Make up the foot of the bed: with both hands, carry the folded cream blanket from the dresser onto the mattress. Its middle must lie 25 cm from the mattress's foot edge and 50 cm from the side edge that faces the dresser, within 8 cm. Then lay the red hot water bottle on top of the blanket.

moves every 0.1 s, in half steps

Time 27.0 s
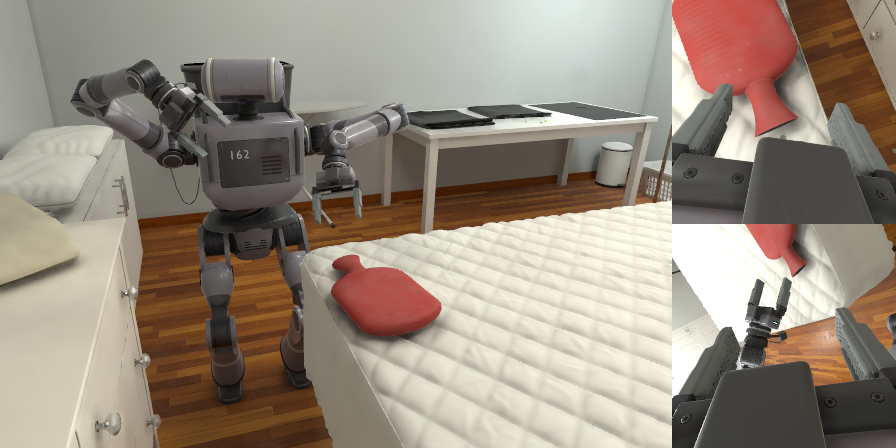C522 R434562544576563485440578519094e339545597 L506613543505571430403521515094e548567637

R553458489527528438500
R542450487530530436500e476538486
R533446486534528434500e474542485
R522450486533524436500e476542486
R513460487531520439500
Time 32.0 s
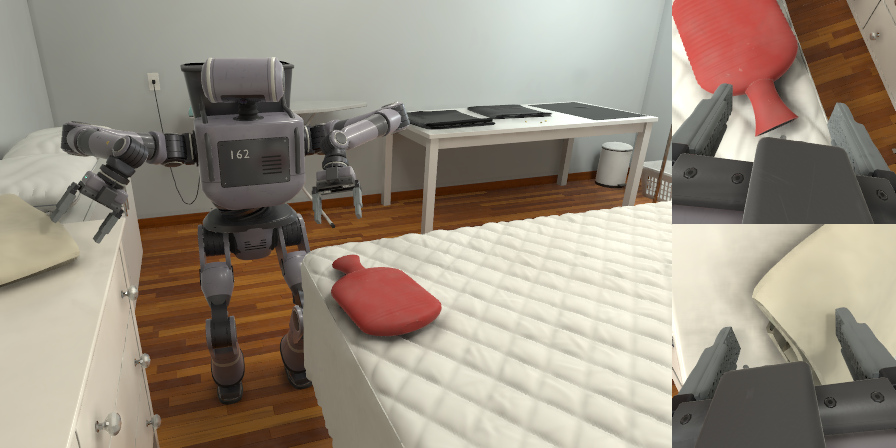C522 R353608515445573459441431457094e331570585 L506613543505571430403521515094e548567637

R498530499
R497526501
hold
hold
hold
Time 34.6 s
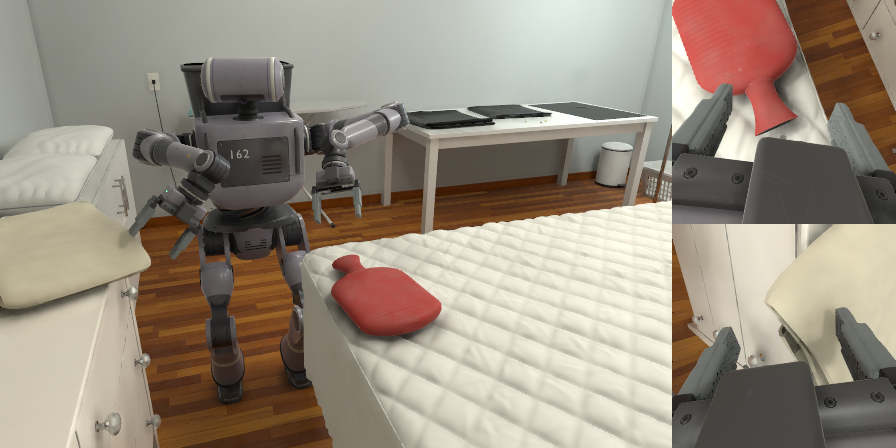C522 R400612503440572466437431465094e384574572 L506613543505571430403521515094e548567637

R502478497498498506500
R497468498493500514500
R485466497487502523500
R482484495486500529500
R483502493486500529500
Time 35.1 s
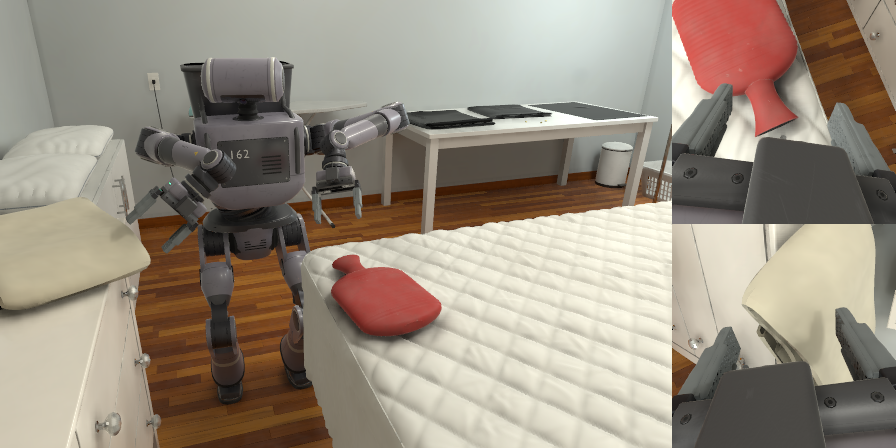C522 R399606502430561462447421471094e386572573 L506613543505571430403521515094e548567637

R484512494486500524500
R488516497489500519500
R494524498495500511500
R496530499
R497532498e501512498
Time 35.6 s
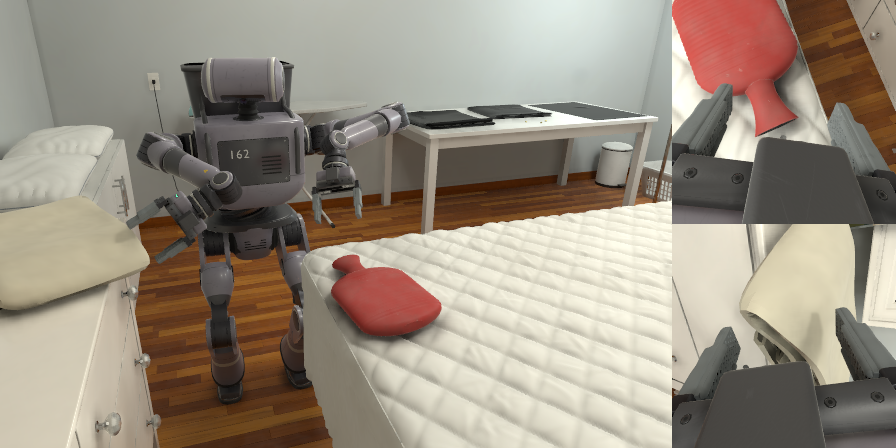C522 R396610501421544457462410478094e386576572 L506613543505571430403521515094e548567637

R494540498499502502500e504516498
R491540496495502511500e508520498
R484534492492502519500
R482532491489502524500
R477528487487502527500
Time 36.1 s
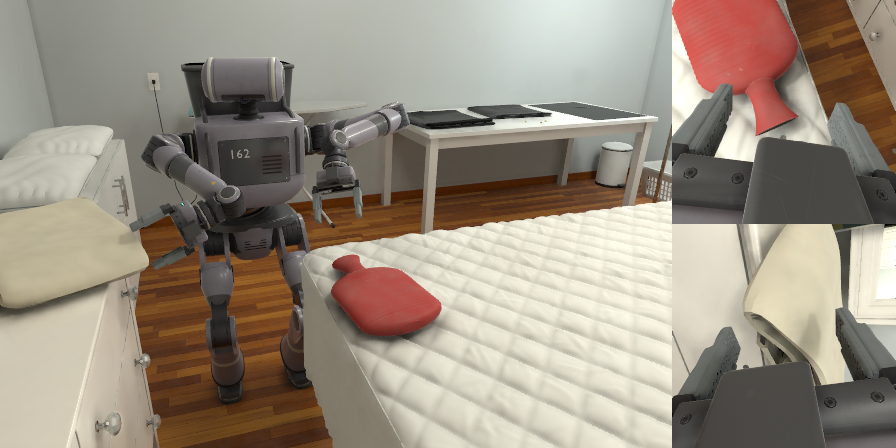C522 R396613501417529453474404486094e389579572 L506613543504571429403521515094e548567637

R476524486485502531500
R476518489483504532490
R479504491486504529490
R493496496491502521460
R498496499496500509460
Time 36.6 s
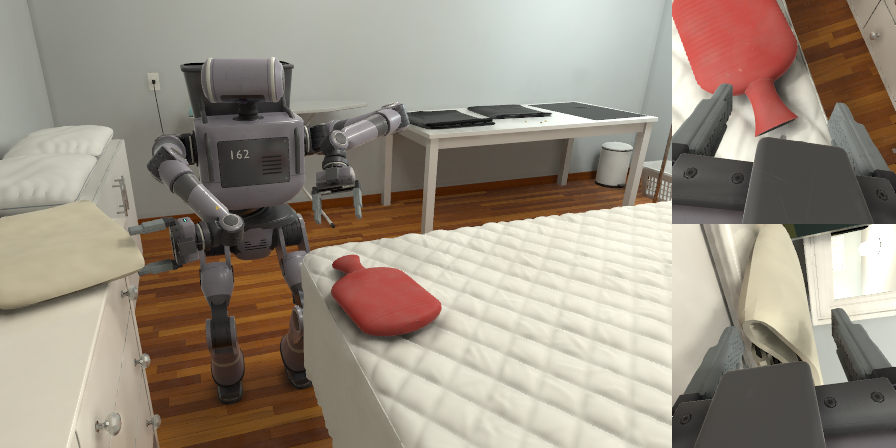C522 R392614499412501452499400499084e393586572 L506613543505571430403521515094e548567637

R496494499499500502490
R497490501499500502490
R497492501501500503490
R498494499501500503490
hold
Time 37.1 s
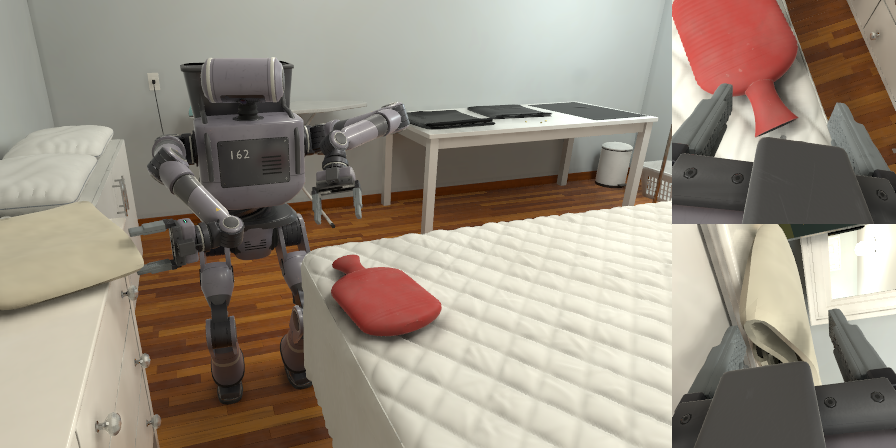C522 R391614498412501452499400500081e393586572 L506613542505571430403521515094e548567637

hold
hold
hold
R499494502
R497492501
R497492501
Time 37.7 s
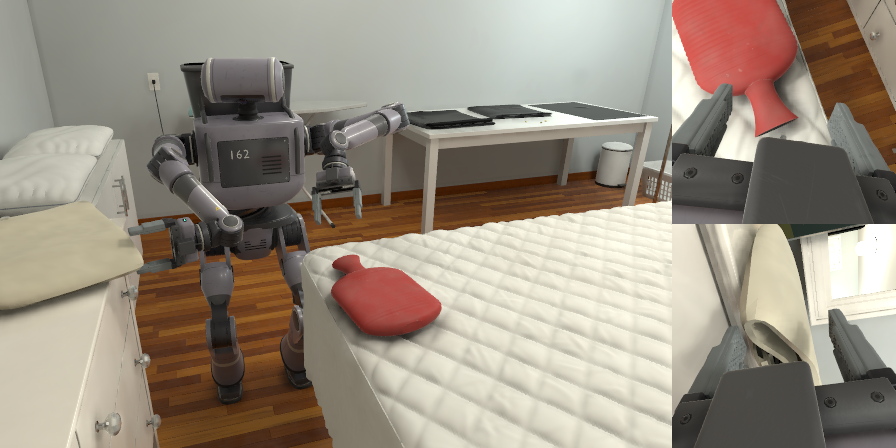C522 R391614498412501452499400499081e393586572 L506613542505571430403521515094e548567637

hold
hold
R501496513499496504500 L497500501505492511500
R505496525499492504500 L493502503512486522500
R510494535499490504500 L489502502516480530500
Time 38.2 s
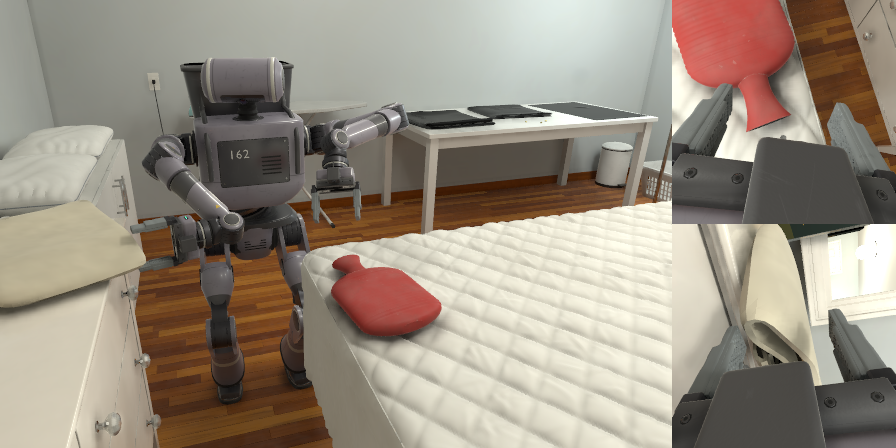C522 R392614502414502449498400500081e390583572 L505614543502575434401510509094e547567636

R513496542499486504500 L486500503518476534500
R516496549499484504500 L478500500521470538500
R518496553499482504500e486458507 L474500499524466540500e480498480
R519496554499482504500e501448513 L468500498526464544500e477498477
R518494555499482504500e506448516 L462498499528458545500
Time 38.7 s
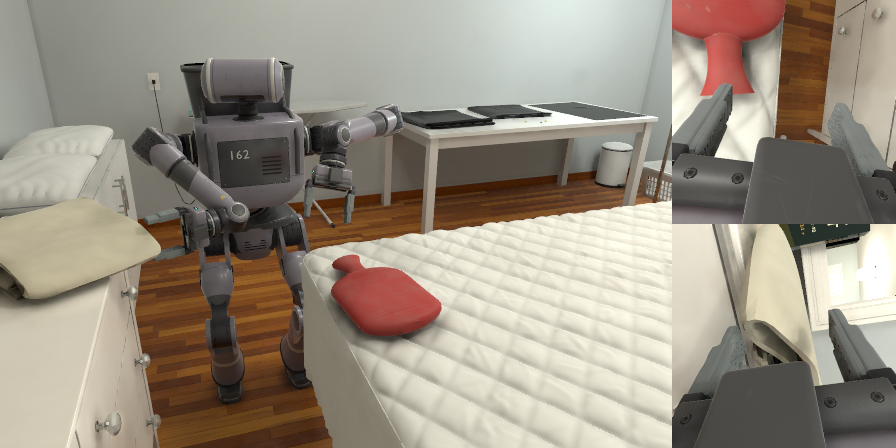C522 R395614514421502439498400499081e385573573 L499614542490585448405477481094e543568631

R518496553499482504500e509454516 L458498498531454544500
R519496554499482504500e512458518 L452496497534452547500
R519496554499480504500e517460518 L447498496536448548500
R519496554499480504500e518464519 L443498496537446546500
R519496554497482505500e523466520 L440494493539442545500
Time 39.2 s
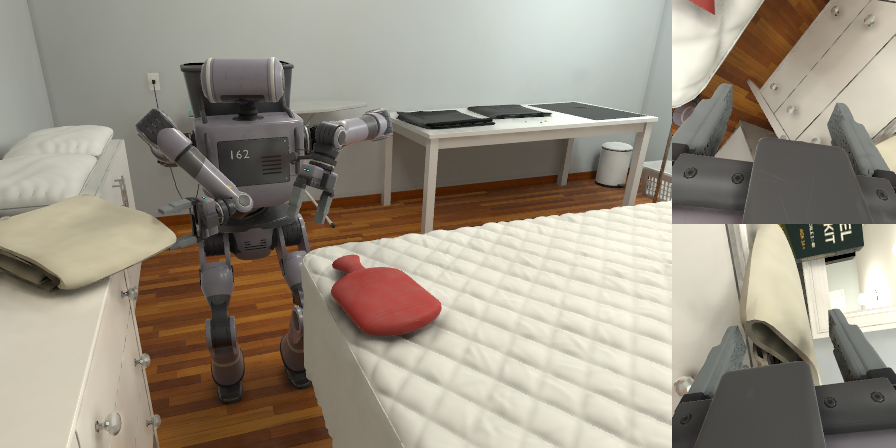C522 R400613528431503428498400499081e387562577 L486613541472590467441457432094e534569623

R518496555497482505500e526470522 L437494494542440545500
R518496555498482506500e528470523 L432494493545438544500
R518496555498480506500e529474524 L430496494546438543500
R521496555498480506500e532476524 L428494493549438542500
R519496554497482505500e536478526 L428494493550438540500
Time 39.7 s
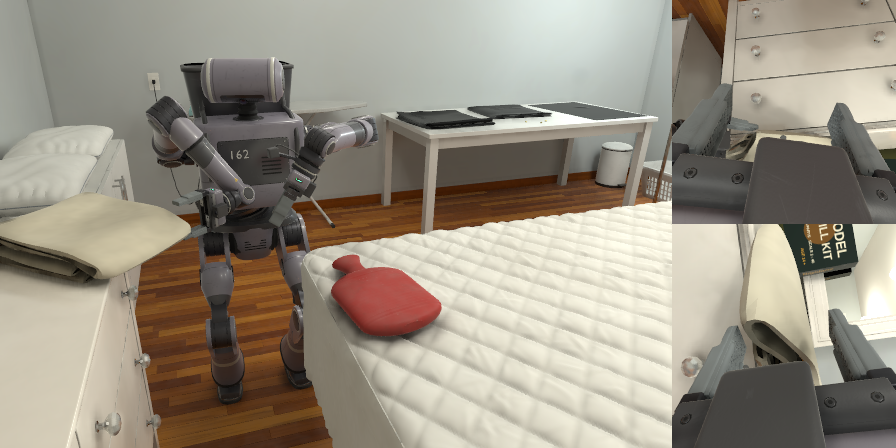C522 R405613544443503418498400498081e393555582 L465612539447583483512487402094e523573615

R517496550497484505500e534482525 L427494495551440539500
R514496543497484505500e532486524 L427494495553440540500
R513496535498486506500e527488520 L427496495554442538500
R511496527496490507500e523492515 L428496496552444537500
R506496516496492507500 L427496497555446537500
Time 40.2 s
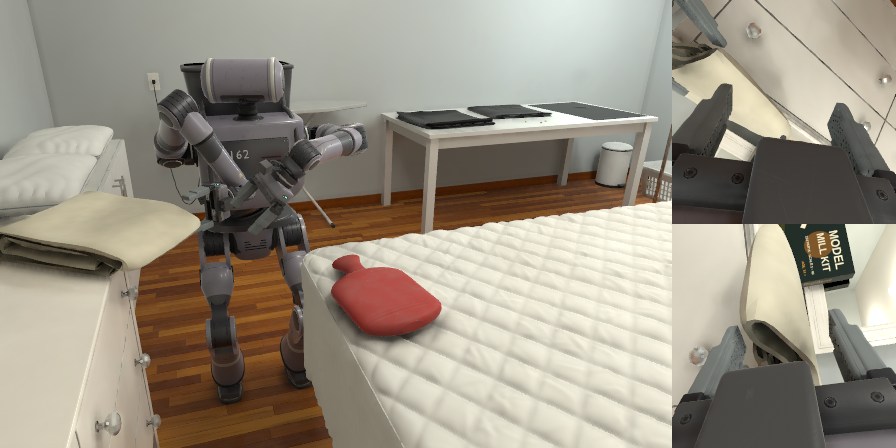C522 R407614554451502413498400499081e399551587 L446611537428568486555544429094e515577611

L432496498553450535500
L435496497553454535500
L439498498552458534500
L443498498550462533500
L446498498548464532500
